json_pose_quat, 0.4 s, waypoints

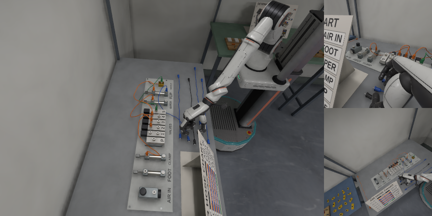R 533 556 54, -7 53 -84, 99 17 2, 26, tips 23 33 154, 24 100 156, 9 62 105, -14 57 94, -31 56 84. Base. Camera 741 1010 903, -2 -60 -80, -100 -5 6
{"arm": {"position": [0.533, 0.556, 0.054], "rotation": [0.207, -0.616, -0.736, -0.187], "gripper": 0.026, "thumb": [0.023, 0.033, 0.154], "index": [0.024, 0.100, 0.156], "middle": [0.009, 0.062, 0.105], "ring": [-0.014, 0.057, 0.094], "little": [-0.031, 0.056, 0.084]}, "base": [0.000, 0.000, 0.000]}

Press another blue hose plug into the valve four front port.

{"arm": {"position": [0.532, 0.557, 0.033], "rotation": [0.213, -0.623, -0.730, -0.186], "index": [0.023, 0.100, 0.156], "little": [-0.030, 0.056, 0.084]}}
